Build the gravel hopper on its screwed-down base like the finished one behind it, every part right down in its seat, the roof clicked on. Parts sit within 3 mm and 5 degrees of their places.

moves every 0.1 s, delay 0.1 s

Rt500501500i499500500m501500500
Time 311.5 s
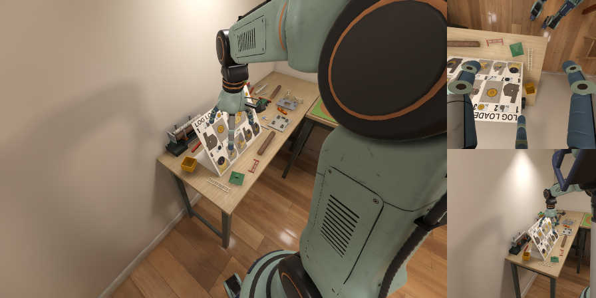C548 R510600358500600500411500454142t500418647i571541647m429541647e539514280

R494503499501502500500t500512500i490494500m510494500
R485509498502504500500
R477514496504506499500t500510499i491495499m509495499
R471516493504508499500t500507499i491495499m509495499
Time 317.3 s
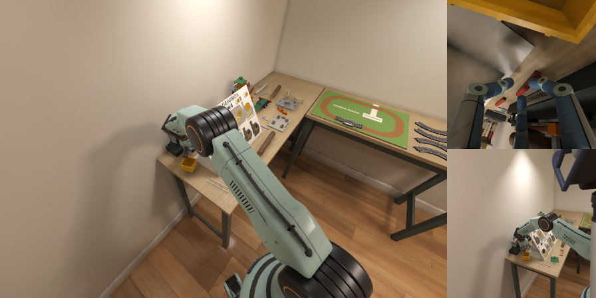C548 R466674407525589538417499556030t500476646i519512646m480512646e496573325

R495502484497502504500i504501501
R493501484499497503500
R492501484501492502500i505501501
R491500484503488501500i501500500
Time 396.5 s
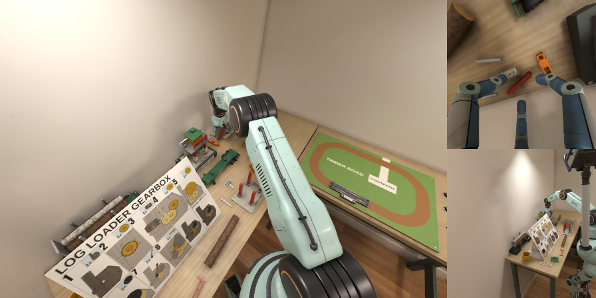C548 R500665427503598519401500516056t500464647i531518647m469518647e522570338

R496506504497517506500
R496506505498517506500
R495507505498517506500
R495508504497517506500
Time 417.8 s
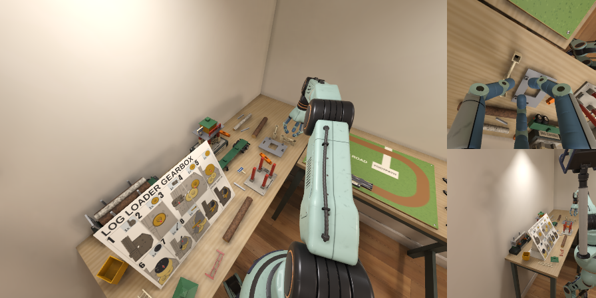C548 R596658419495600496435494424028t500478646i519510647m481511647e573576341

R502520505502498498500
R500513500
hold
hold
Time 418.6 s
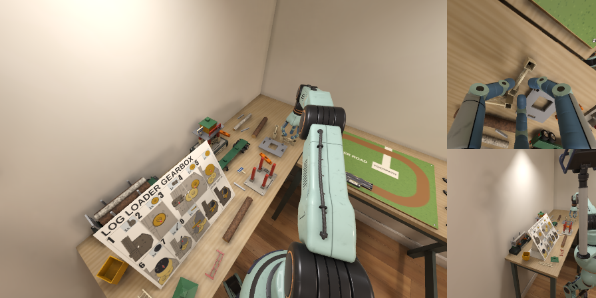C548 R597667423500600500439500421028t500478646i519510647m481511647e572581343

R501518498
R500515499
R500512500
R500509500
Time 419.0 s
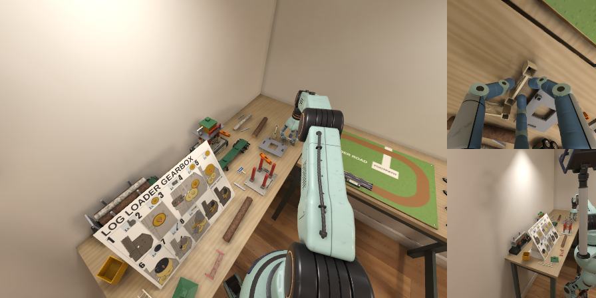C548 R598674422500600500439500421028t500478646i519510647m481511647e573584343

hold
hold
hold
Rt500505500i496498500m504497500
hold
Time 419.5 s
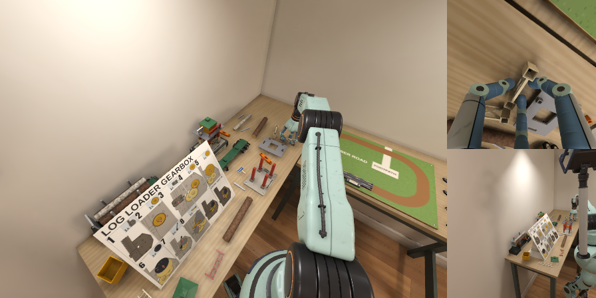C548 R598675422500600500439500421028t500478646i519510647m481511647e573585344

Rt500505500i495498500m505497500
Rt500505500i495498500m505497500
Rt500504500i496498500m505497500
Rt500505500i495497500m505497500
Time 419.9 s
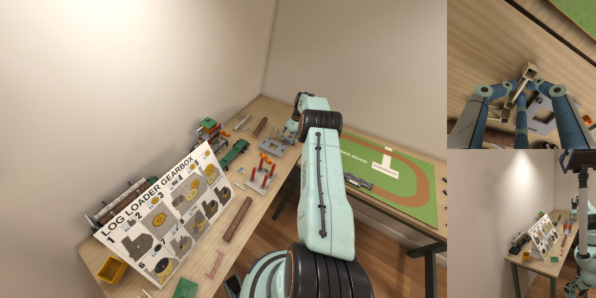C548 R598675422500600500439500421016t500485646i514508647m486508647e573585343

Rt500505500i495497500m505497500
Rt500505500i495497500m505497500
Rt500499500i495497500m506497500
Ri495496499m505497499
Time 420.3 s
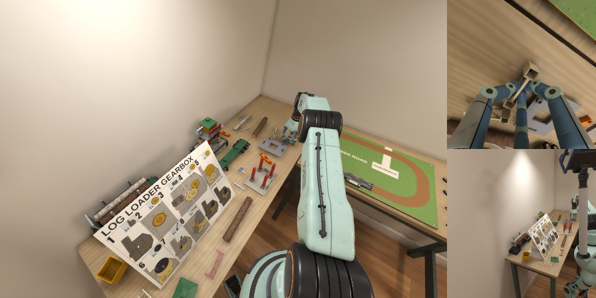C548 R598675422500600500439500421005t500490647i509506647m491505648e573585343

R500501500t500505497i495496496m505496496
Rt500511496i490494493m510494493
Rt500514494i487492490m514492490
Rm513493491
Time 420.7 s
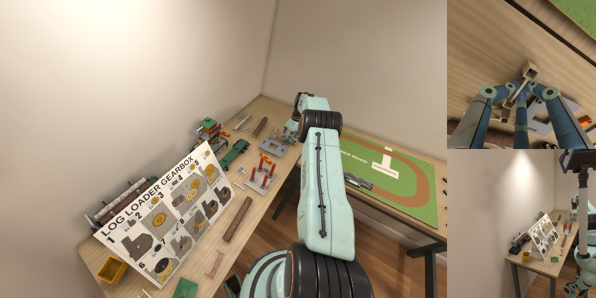C548 R598675422500600500439500421001t500489647i507504647m494503647e573585344

R500497500
R500492500
R500484500
R500476500
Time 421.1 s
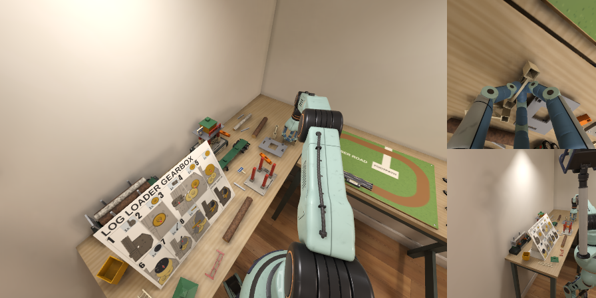C548 R598674422500600500439500421000t500491646i506504646m495503646e573584343

R500470500
R500469500
R500476500
R500488500
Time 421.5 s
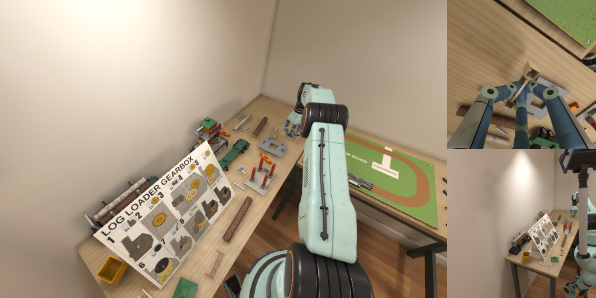C548 R598662422500600500439500421000t500491646i506504646m495503646e572578342

hold
hold
hold
hold
R496496495500504500500
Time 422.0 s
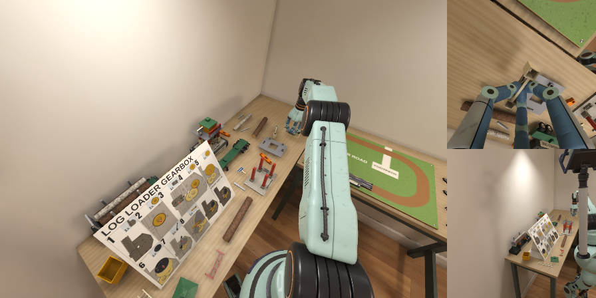C548 R598659422500600500439500421000t500491646i506504646m495503646e572577341

R491492490500508500500
R485487485500511500500
R481486481500514501500
R479485478500517501500
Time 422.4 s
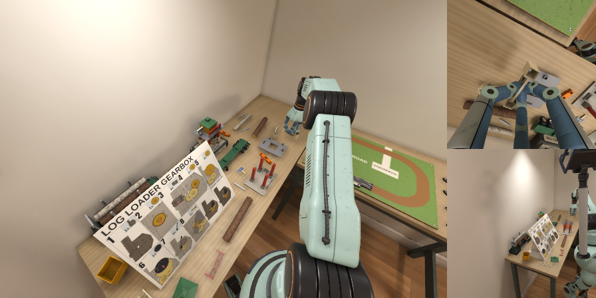C548 R593655417500600500429500429000t500491646i506504646m495503646e570568339

R479485477499518501500
R478486477499518501500
R478487477499518501500
R478487477499518501500
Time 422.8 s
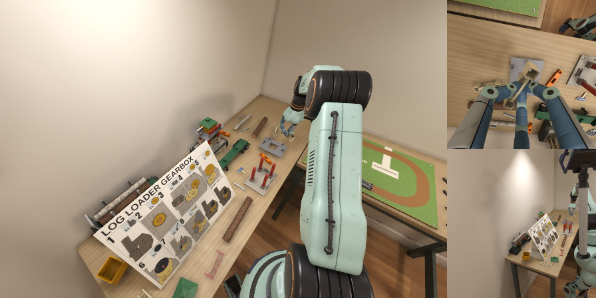C548 R585650409499600501415499448000t500491646i506504646m495503646e564552332

R478488476499518501500
R477489476500518501500
R477490477500518501500
R478491477499518501500
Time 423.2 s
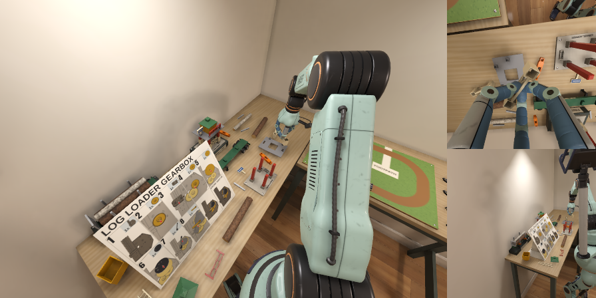C548 R574644397498600501403498476000t500491646i506504646m495503646e558541323

R478492477499518501500
R478493477499518501500
R478493476499518501500
R478494477499518501500
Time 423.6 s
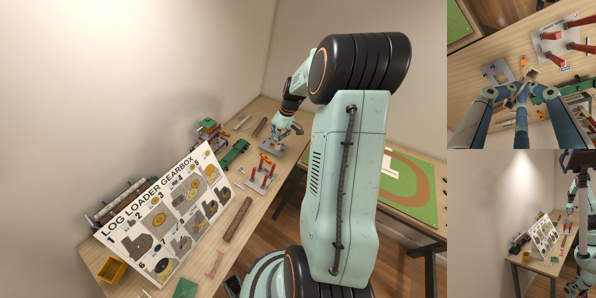C548 R564641387497600501400497504000t500491646i506504646m495503646e553532315

R478495477499518501500
R478496477499518501500
R478497476499518501500
R477498476500518500500
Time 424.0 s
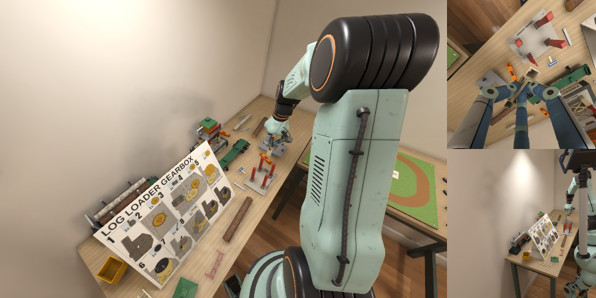C548 R555639377497600502405496530000t500491646i506504646m495503646e549526307

R478499477500518500500
R479502479499517501500
R482507482499514501500
R489512488500509501500
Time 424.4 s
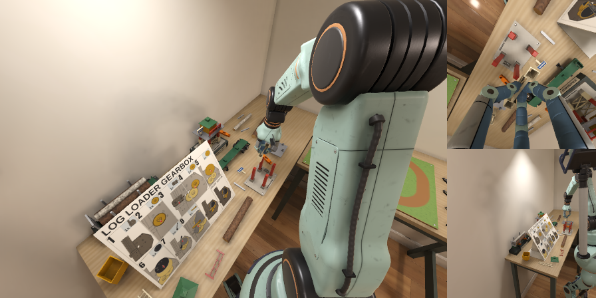C548 R545639367497600503416496554000t500491646i506504646m495503646e545521299

R495514494500505501500
R499510498
hold
hold
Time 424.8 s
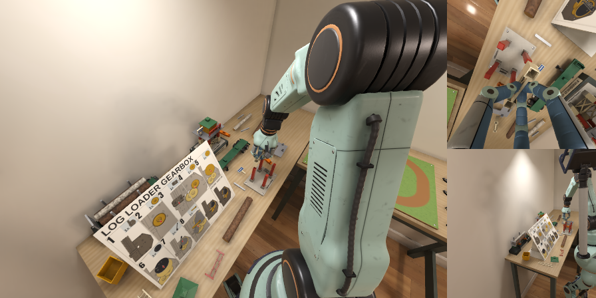C548 R543644365496600503420495560000t500491646i506504646m495503646e544522300

R500500500
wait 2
R499504499
R499508497
R500509497
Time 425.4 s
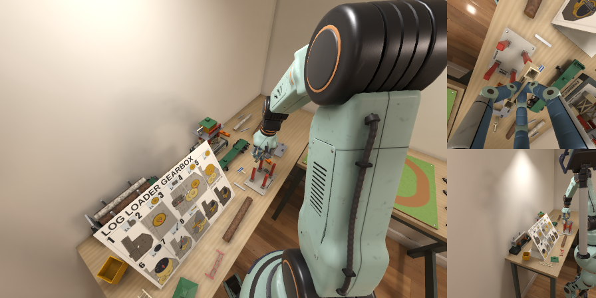C548 R543645365496600503420495559000t500491646i506504646m495503646e544522300

R500507498
R500507500500500499500
R500508500
R500510500
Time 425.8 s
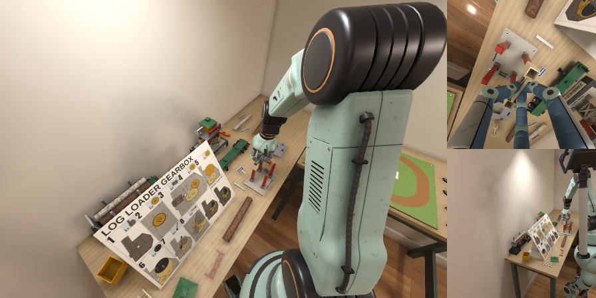C548 R543649364497600503420496559000t500491646i506504646m495503646e544523302

R500513500
R500518500
R500521500
R500522500
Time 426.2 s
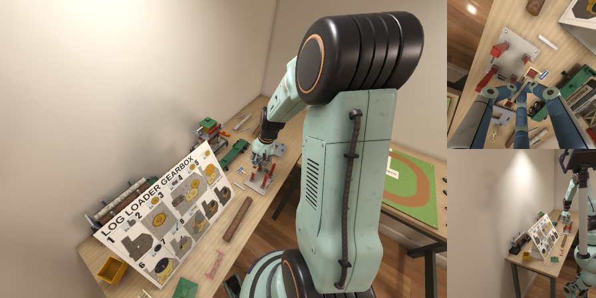C548 R543655364497600503420496559000t500491646i506504646m495503646e543525306

R500523500
R500521500
R500517500
R500513500
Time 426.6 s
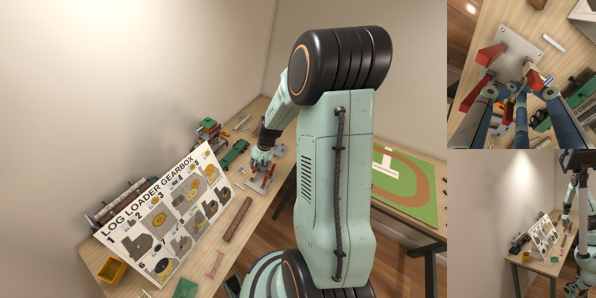C548 R543664364497600503420496559000t500491646i506504646m495503646e543530312

R500510500
R500508500
R500506500
R500503500
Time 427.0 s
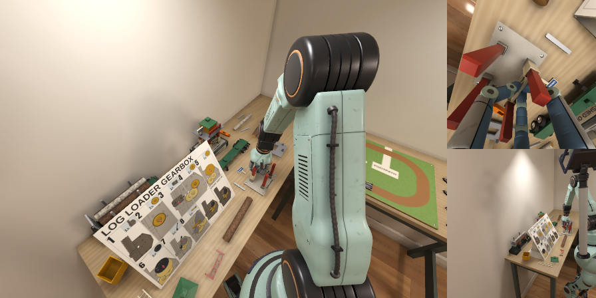C548 R543669364497600503420496559000t500491646i506504646m495503646e543533315

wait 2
Rt500509495i490494493m510494493
Rt500501498i498498497m501499497
Rt500493500i507504500m492504500
Rt500490500i510505501m489506501
R500501500t500490501
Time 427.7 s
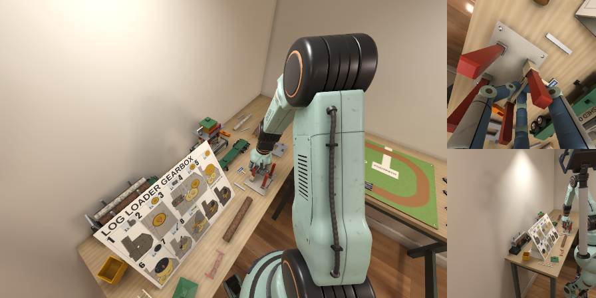C548 R543669364497600503420496559003t500489646i507505645m493504645e543533316

Rt500495500
Rt500499500
hold
R500497500
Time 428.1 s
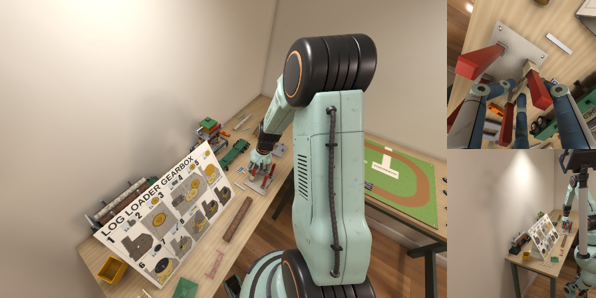C548 R543669364497600503420496559022t500480646i516509646m484510646e543533316

R500491500
R500484499
R500477499
R500472500
